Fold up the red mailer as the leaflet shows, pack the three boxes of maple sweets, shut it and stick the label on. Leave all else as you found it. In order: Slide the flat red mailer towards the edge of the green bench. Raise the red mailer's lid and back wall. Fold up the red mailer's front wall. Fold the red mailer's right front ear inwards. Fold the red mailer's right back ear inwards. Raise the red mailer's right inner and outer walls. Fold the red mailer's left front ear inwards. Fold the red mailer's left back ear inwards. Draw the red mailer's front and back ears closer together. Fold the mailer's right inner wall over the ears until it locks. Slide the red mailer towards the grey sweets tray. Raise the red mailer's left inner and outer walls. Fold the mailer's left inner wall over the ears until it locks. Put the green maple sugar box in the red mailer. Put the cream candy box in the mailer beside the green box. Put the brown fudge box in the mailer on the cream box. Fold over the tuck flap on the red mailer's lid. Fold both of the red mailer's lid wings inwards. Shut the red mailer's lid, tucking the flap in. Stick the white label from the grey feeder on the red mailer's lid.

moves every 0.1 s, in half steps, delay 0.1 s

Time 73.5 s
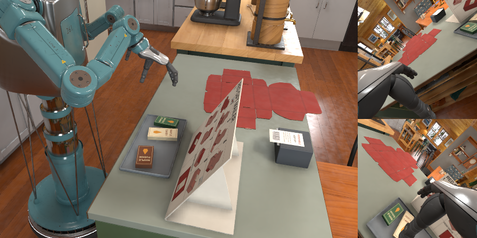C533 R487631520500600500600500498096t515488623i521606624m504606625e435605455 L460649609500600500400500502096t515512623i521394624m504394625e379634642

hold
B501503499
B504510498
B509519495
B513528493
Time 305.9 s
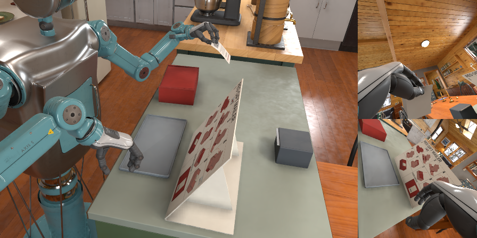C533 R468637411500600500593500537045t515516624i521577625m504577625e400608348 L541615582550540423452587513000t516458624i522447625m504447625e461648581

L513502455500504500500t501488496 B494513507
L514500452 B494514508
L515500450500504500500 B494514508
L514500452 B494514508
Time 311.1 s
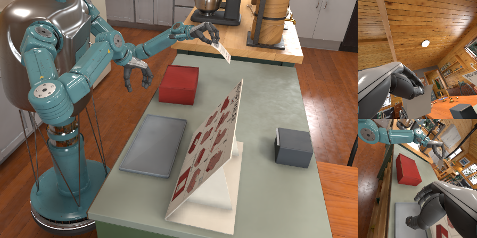C533 R468637520500600500578500563045t515516624i521577625m504577625e421608440 L541615582550539423451586513000t516458624i522447625m504447625e444651626

L507500479 B497506503
L505500483 B498505503
L504500484500502500500t502488496i498510496m501505497 B498505503
L504500486 B499504502
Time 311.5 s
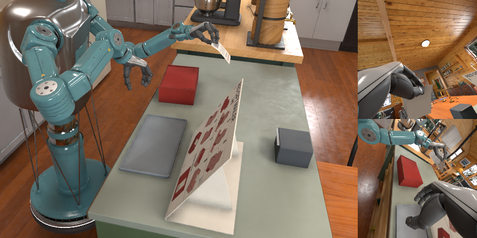C533 R467637523500600500577500564045t515516624i521577625m504577625e421608443 L541615582551539423451587512000t516458624i522447625m504447625e443650627

L503500488e504496486 B499503502
L502500490 B499503502
L502500490 B499503501
L502500494
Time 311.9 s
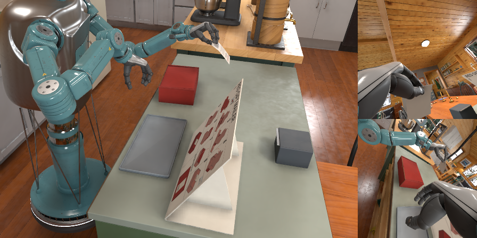C533 R467637525500600500577500564045t515516624i521577625m504577625e421608445 L541615582550539423451586513000t516458624i520447625m505447625e443649627

B499501501
L502500496
hold
Li500509496m500504498
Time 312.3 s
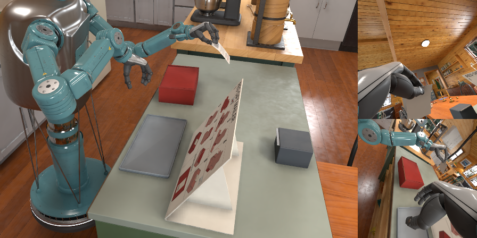C533 R467637526500600500576500564045t515516624i521577625m504577625e421608445 L541615582551539423451586512000t516458624i520447625m505447625e443649627

hold
hold
R527502518500488500500t500501500i500499500m500499500 L472512505e477524523
R555504539501474498500t500505500i500496500m500495500 L441526510e452546547
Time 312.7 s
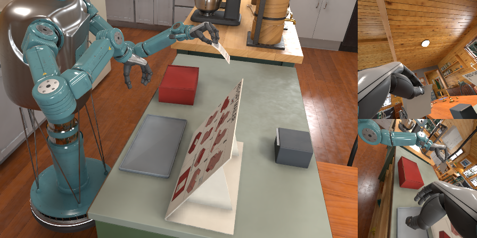C533 R467637526500600500576500565045t515516624i521577625m504577625e421608445 L540615582551539423451587512000t516457624i520447625m505447625e443649627

R577508554501462498500 L418538515t502487495i500510496e432556569
R587508561501456498500t500505500i500495500 L404540516t502485494i500511495e422552582
R593508563501456498500t500508499i500495500m500498500 L399544513t502484493i499513494m500505497e416542586
R594508564502456496500t500501500i500499500 L401546512t502483493m500506497e411536566
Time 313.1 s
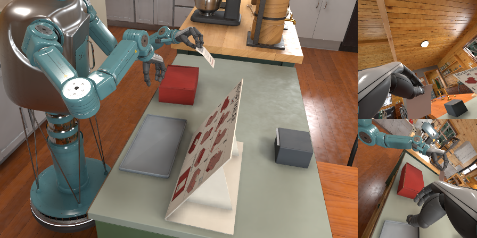C533 R484639537501600501555499584036t515522624i521572625m504572625e436614456 L522623585551540424451586512000t516457624i521447625m505447625e430659640

R593508563502454496500t500507499i500496499m500497499 L410546512e413530541
R592506561502456496500t500497500i500501500m500500501 L425548512e420524525
R583506555501462498500m500501500 L449552509e438516517
R568506544501468498500t500496501 L470550505500502500500t502486494i501511495m500504498e456510512
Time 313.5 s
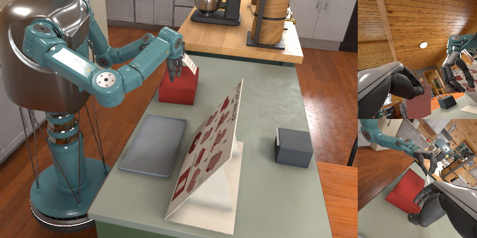C533 R503640551501600502525498597030t515525624i521570625m504571625e452615474 L505633588551540423451586512000t516457624i519447625m505447625e412666650

R539504525501480498500 L487532501t502488495i501510496
R515502506 L496512500t502489496
Lm500504499
R501500498
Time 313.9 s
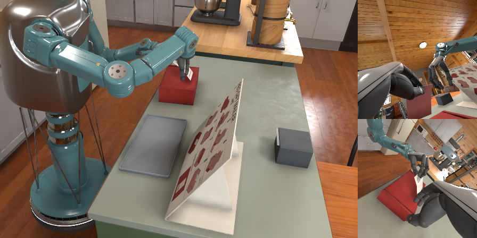C533 R511641555501600503513497599034t515522625i521571625m504572625e458613486 L502638588550539423451586513000t516458624i521447625m505447625e406667652

hold
L502508501
L500522500
L496532500500498500500
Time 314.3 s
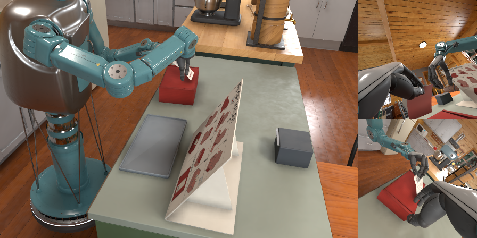C533 R511641555502600502513497599034t515522625i521571625m504572625e458614486 L502639588550540423451586513000t516458624i521447625m504447626e406667652

L488532502501498503500
L484530502
L484530502502500505500
L484530502501500507500
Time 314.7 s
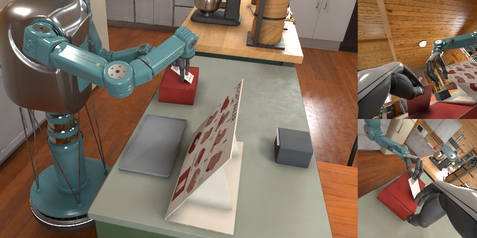C533 R511641555502600502514497599034t515522625i521571625m504572625e458614486 L500646588550541424450586513000t516458624i521447625m504447626e401668652

L484530502502502510500
L487530501503500512500
L491532501504500517500
L493524501503500514500
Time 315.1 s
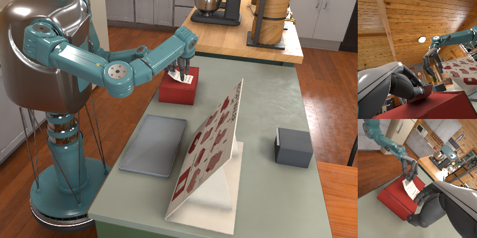C533 R511641555502600502514497599034t515522625i521571625m504572625e458614486 L497653589547546425443581514000t516458624i521447625m504447626e397668653

L497512501503500508500
hold
L500500500
hold
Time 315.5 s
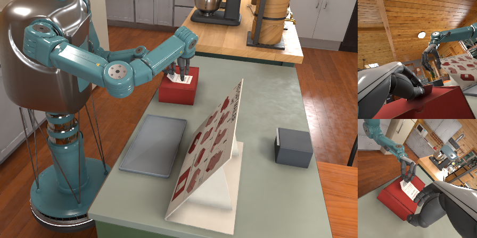C533 R511641555502600502514497599034t515522625i521571625m504572625e458614486 L496655589544550425439578516000t516458624i521447625m504447626e397668654

R500502504 Lt501485494i499511495m500505497
R506508527 L500500500500498500500t502476489i499516492m500508496
R512518553 L501500498500494500500t503474487i499518491m500508495
R518524575 L503500499500492500500t503474487i500518491m501508495
R520528587 L502500501500492500500
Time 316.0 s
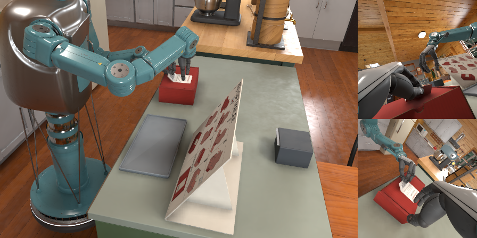C533 R512643560501600503514497599034t515522625i521571625m504572625e459614490 L496655589546550426439578515000t515457624i517447624m504448625e396668653

R520528591 Lm501508496
R519530584
R514532565501500498500
R507536544
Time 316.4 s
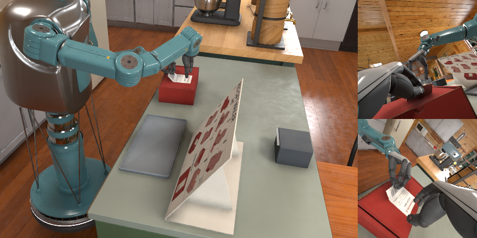C533 R516649579501600502513498599034t515522625i521571625m504572625e463614508 L496655589548550428438578512000t517457624i521447624m505448625e395669651

R502534527
R500530515
R501526507
R499522502
